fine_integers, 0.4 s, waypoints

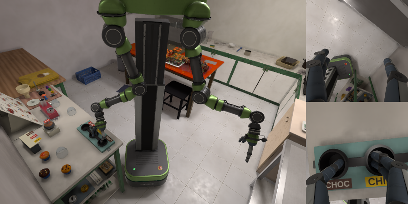R 209 -394 35, 27 -26 -93, -70 -72 0, 65, tips 0 -41 145, 12 41 147, -12 41 147. L 440 592 168, 3 1 -100, 96 -28 2, 126, tips 0 75 145, 12 -74 147, -12 -74 147. Base. Camera 993 -86 1022, -77 9 -63, 7 100 5
20884,-39381,3513,27297,-11108,5288,6518,0,-4144,14503,1152,4066,14699,-1151,4101,14679,43976,59225,16758,25123,18777,479,12610,0,7519,14543,1151,-7409,14653,-1152,-7409,14653,0,0,0

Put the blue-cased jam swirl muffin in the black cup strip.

21358,-40555,7605,27041,-11432,5427,6541,0,-4131,14563,1151,4035,14715,-1152,4082,14682,43975,59225,16761,25124,18777,503,12610,0,7519,14542,1152,-7410,14652,-1152,-7410,14652,-17,-3,0
